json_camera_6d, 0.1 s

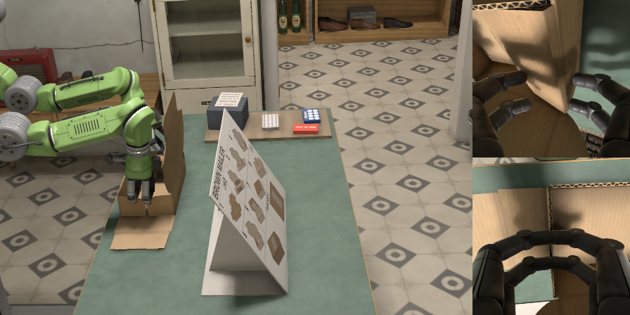R -246 111 1671, -1 84 55, 7 -55 83, 0, tips 19 -5 128, 18 5 128, -18 5 129, -18 -5 129. L -208 1 1844, 48 88 1, 27 -16 95, 50, tips 18 31 131, 18 -35 132, -18 -31 130, -18 31 130. Base. Camera 949, -6 -87 -49
{"right": {"position": [-0.246, 0.111, 1.671], "rotation": [-0.998, -0.042, 0.051, 0.065, -0.548, 0.834], "gripper": 0.000, "thumb": [0.019, -0.005, 0.128], "index": [0.018, 0.005, 0.128], "middle": [-0.018, 0.005, 0.129], "ring": [-0.018, -0.005, 0.129]}, "left": {"position": [-0.208, 0.001, 1.844], "rotation": [-0.833, 0.454, 0.315, 0.274, -0.156, 0.949], "gripper": 0.050, "thumb": [0.018, 0.031, 0.131], "index": [0.018, -0.035, 0.132], "middle": [-0.018, -0.031, 0.130], "ring": [-0.018, 0.031, 0.130]}, "base": [0.000, 0.000, 0.000]}

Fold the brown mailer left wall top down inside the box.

{"right": {"position": [-0.246, 0.118, 1.675], "rotation": [-0.998, -0.043, 0.051, 0.066, -0.547, 0.834], "gripper": 0.000, "thumb": [0.019, 0.008, 0.120], "index": [0.018, -0.015, 0.115], "middle": [-0.018, -0.015, 0.115], "ring": [-0.018, 0.014, 0.115]}, "left": {"position": [-0.207, 0.003, 1.846], "rotation": [-0.832, 0.457, 0.315, 0.269, -0.164, 0.949], "gripper": 0.048, "thumb": [0.018, 0.030, 0.131], "index": [0.018, -0.033, 0.132], "middle": [-0.018, -0.030, 0.130], "ring": [-0.018, 0.031, 0.131]}, "base": [0.000, 0.000, 0.000]}
